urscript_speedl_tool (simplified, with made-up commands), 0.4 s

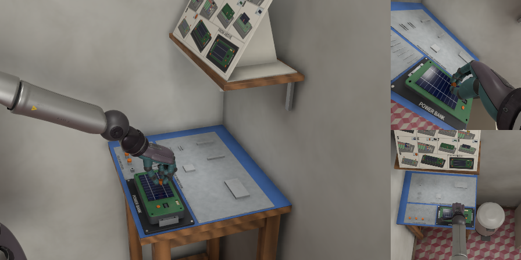R -94 700 1036, 4 100 2, 90 -4 43, 6, tips 15 35 124, 24 56 125, 6 56 125, -10 42 60, -22 40 54. Base. Camera 771, 0 47 89, 100 0 0

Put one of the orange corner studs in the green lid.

speedl(in_tool([-0.176, 0.023, 0.020, 0.02, -0.01, -0.10]), a=5)
rq_move(255)
set_thumb([0.000, 0.003, -0.001])
set_index([0.000, 0.000, 0.000])
set_middle([0.001, -0.003, -0.002])
set_ring([0.001, 0.001, -0.004])
set_little([-0.001, 0.002, -0.002])
set_base([0.000, 0.000, 0.000])
